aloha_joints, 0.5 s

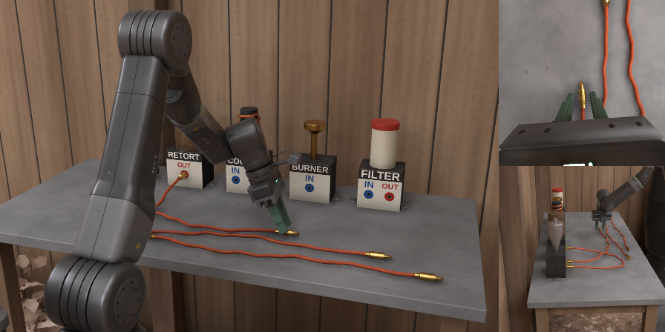R joints -24 38 91 -29 51 100, 583 74 27, 20 -33 -92, -85 -53 0, 30. Torso joints 345. Base. Camera -311 -729 589, 66 68 -33, 71 -70 -1
[-0.412, 0.667, 1.584, -0.509, 0.896, 1.751, 0.28, 0.345, 0.000, 0.000, 0.000]

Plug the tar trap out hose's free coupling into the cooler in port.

[-0.412, 0.687, 1.594, -0.521, 0.872, 1.773, 0.28, 0.345, 0.000, 0.000, 0.000]
